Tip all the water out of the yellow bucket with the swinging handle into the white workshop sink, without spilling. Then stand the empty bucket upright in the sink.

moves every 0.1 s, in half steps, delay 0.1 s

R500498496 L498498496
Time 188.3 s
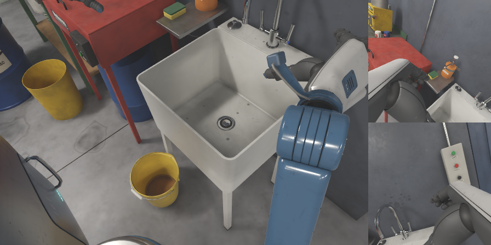C552 R554601367488550586591472529137t521485675i530648677m506649678r482650673l460647646e523681258 L426596446577564509519492402136t521515675i530352677m506351678r482350673l460353646e296623426

R500502496 L498502496
R499512498e499514503 L500510496e498508501
R499526498e499528503 L500524496e498520501
R501538497e498540501 L501538497e500536500
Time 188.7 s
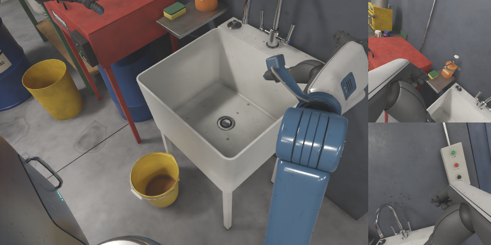C552 R554603367488550586591472529137t521485675i530648677m506649678r482650673l460647646e523682258 L426598445576564509519491402136t521515675i530352677m506351678r482350673l460353646e296624426

R500546496e494548496 L499546498e501550497
R498548496e494548496 L498546496e501550497
R498542496e497544499 L500540496e500540500
R500538496e501540502 L500536496e498534501
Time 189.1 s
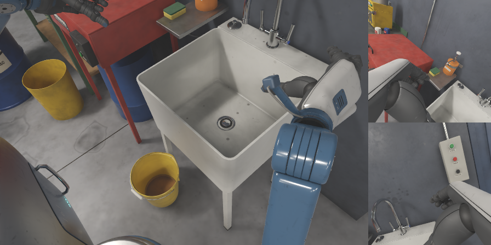C552 R554613367488550586591472529137t521485675i530648677m506649678r482650673l460647646e522691257 L426608446577564509519491402136t521515675i530352677m506351678r482350673l460353646e296635425

R501538497e501540502 L500538496e498536501
R501538497e499540503 L499538498e500538500
R499534498e502538504 L499534498e498532501
R498538496e501540502 L498536496e498534501
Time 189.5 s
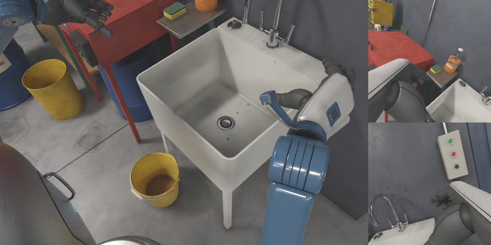C552 R554622367488550586591472529137t521485675i530648677m506649678r482650673l460647646e522700257 L426617446577564509519491402136t521515675i530352677m506351678r482350673l460353646e296643425

R500540496e500542500 L500538496e498536501
R500538496e498542501 L500538496e500536500
R501536497e499538503 L501534497e498534501
R499534498e501538502 L498534496e498534501
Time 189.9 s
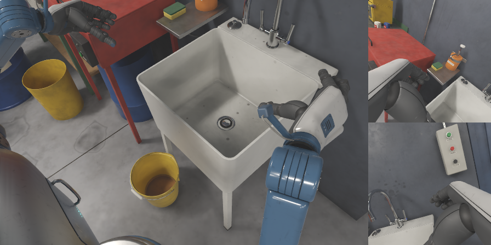C552 R554630367488550586591472529137t521485675i530648677m506649678r482650673l460647646e522709257 L426626446577564509519491402136t521515675i530352677m506351678r482350673l460353646e296652425

R498528496e505534506 L498528496e497524504
R500516496e508522507 L498516496e497510504
hold
hold
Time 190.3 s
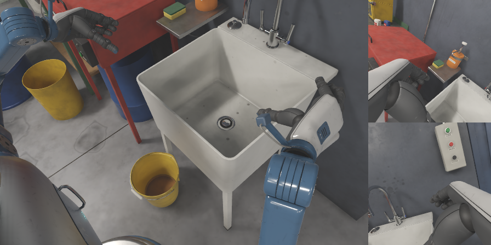C552 R554636367488550586591472529137t521484675i530648677m506649678r482650673l460647646e523716258 L426631446577564509519491402136t521515675i530352677m506351678r482350673l460353646e296658426

hold
hold
L501498497
R491502500501498497500t500503501i500497501m500497500r500497500l500498501
R472510507502492495500t500506501i500494501m500493500r500493500l500495503
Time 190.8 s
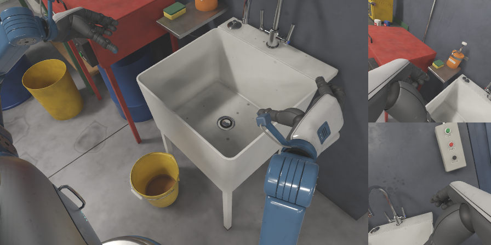C552 R554636367488550586591472529137t521484675i530648677m506649678r482650673l460647646e523716258 L426631446577564509519491402136t521515675i530352677m506351678r482350673l460353646e296657426

R455518512503486492500t500509501i500491501m500491500r500491500l500494503
R443524516504484491500t500510500i500491500m500490500r500490500l500494503
R433528519503482489500t500510500i500491500m500490500r500490500l501494503
R423534521503478487500t500510500i500490500m500489500r500490500
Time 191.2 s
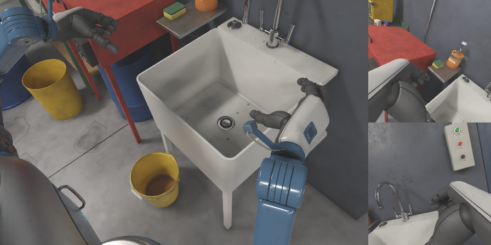C552 R545639370484550585587466536123t522495677i530638678m506639678r482639673l460640649e519720256 L426631446577564509519491402136t521515675i530352677m506351678r482350673l460353646e296657426

R416536521504478487500t500510500i500490500m500489500r500490500l500495502
R411540519505476488500t500510500i500490500m500490500r500490500l500493503
R405542517505476488500t500510500i500490500m500495500r500490500l500492503
R404542515504476487500t500508500i500497500r500495500l500491502
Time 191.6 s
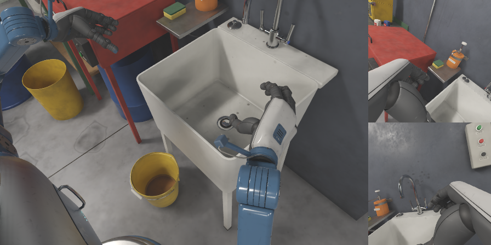C552 R527647375475550583576457549096t521508677i530625678m506625678r482626673l461633653e512727252 L426631446577564509519491402136t521515675i530352677m506351678r482350673l460353646e296657426

R404544514504476487500t500499500m500499500r500499500l500496501
R405546513504478487500t499500500i500498500m500496500r500498500l500496500
R406548510505478488500t500507500i500496500m500498500r500498500l500497500
R405550508505478488500t501523498i500489499m500495499
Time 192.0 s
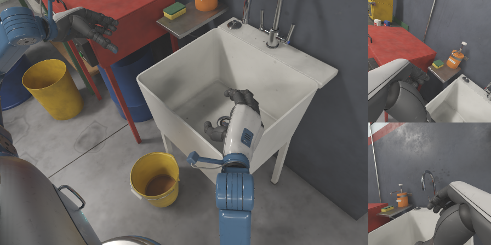C552 R506657378467551580562448559088t521512677i530621678m506622678r482621673l461625655e503733246 L426631446577564509519491402136t521515675i530352677m506351678r482350673l460353646e296657426

R407552507505480488500t501500500i500499500m500498500
R408554505503480487500t500492500i500503500
R410558504503480487500
R411560503503482489500
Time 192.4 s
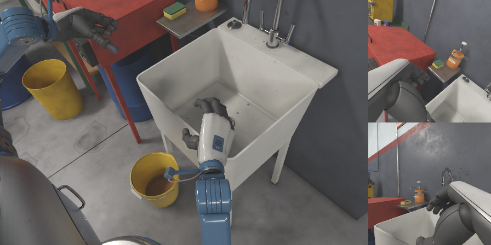C552 R485668379461552576547440565078t522519676i530616678m506619678r482619673l461622655e496738239 L426631446577564509519491402136t521515675i530352677m506351678r482350673l460353646e296657426

R413564502503482489500
R415566501503484487500
R418570502503484487500
R421576500503484487500
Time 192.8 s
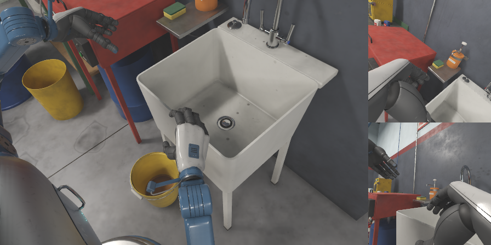C552 R466682380457554572533435568082t521515676i530618678m506619678r482619673l461622655e489741231 L426631446577564509519491402136t521515675i530352677m506351678r482350673l460353646e296657426

R428580499500486487500
R433584501500488487500
R437586501500488487500
R444592500500488487500
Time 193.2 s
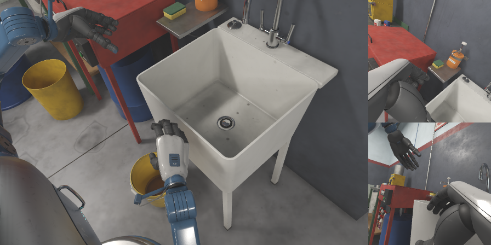C552 R450699380456558569519431570082t521515676i530618678m506619678r482619673l461622655e485742224 L426631446577564509519491402136t521515675i530352677m506351678r482350673l460353646e296657426

R451594501500490487500
R458598501500492487500
R463602503500492487500
R471604504498494487500
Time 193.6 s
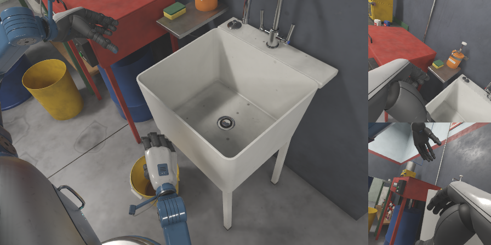C552 R438720381458562566507429570082t521515676i530618678m506619678r482619673l461622655e485742218 L426631446577564509519491402136t521515675i530352677m506351678r482350673l460353646e296657426

R475604504497494486500
R479604504497494486500
R485604506497496486500
R488604506495498487500
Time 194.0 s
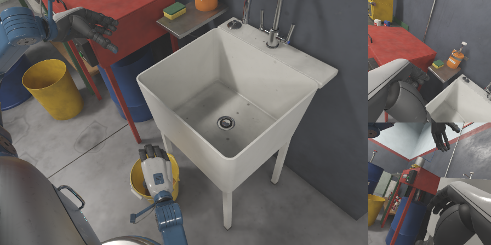C552 R432743382462567564496430571082t521515676i530618678m506619678r482619673l461622655e488741217 L426631446576564509519491402136t521515675i530352677m506351678r482350673l460353646e296657426

R490604507495498487500
R493604508494496485500
R496604509494498485500
R498602510493498486500
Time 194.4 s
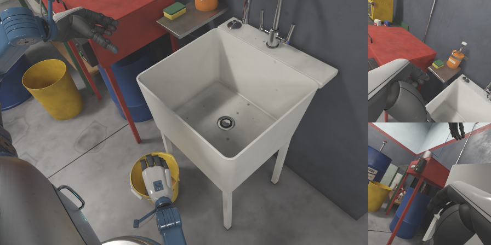C552 R430767384467572561487433573082t521515676i530618678m506619678r482619673l461622655e489741220 L426631446576564509519491402136t521515675i530352677m506351678r482350673l460353646e296656426

R498604510491498487500
R502602513491500487500
R500602513489500488500
R501598515488500486500
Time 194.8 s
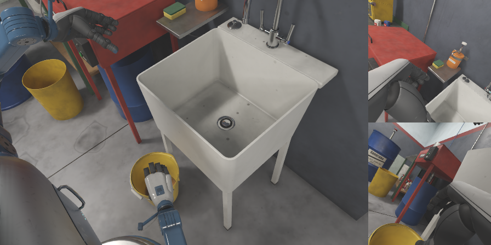C552 R430790386474578557480438576082t521515676i530618678m506619678r482619673l461622655e488742227 L426631446576564509519491402136t521515675i530352677m506351678r482350673l460353646e296656426

R503596514486500487500
R501586515486500489500
R499576516486500489500
R499566516486502489500
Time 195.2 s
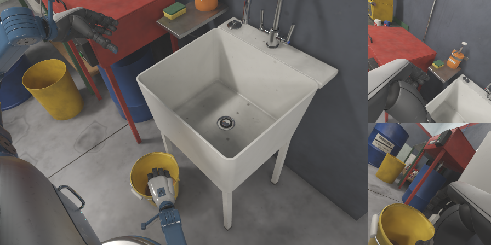C552 R431812390481585549475448581082t521515676i530618678m506619678r482619673l461622655e484743236 L426631446576564509519491402136t521515675i530352677m506351678r482350673l460353646e296656426

R498554514485502492500
R496542513486500494500
R497530511490500494500
hold
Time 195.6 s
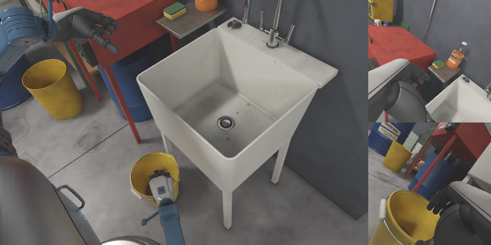C552 R431825393486591539472458587082t521515676i530618678m506619678r482619673l461622655e480744245 L426631446576564509519491402136t521515675i530352677m506351678r482350673l460353646e296656426

hold
hold
R499498498500500500500
R499510498t500504500i500497500m500497500r500497500l500496500
